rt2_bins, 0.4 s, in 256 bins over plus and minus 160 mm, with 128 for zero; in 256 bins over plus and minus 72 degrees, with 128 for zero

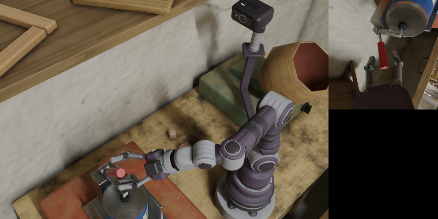R 316 126 227, 85 -4 -53, -35 71 -61, 45. Camera 203 462 825, 5 -65 -76, -100 -8 0

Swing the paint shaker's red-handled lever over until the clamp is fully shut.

0 79 130 159 128 128 128 0
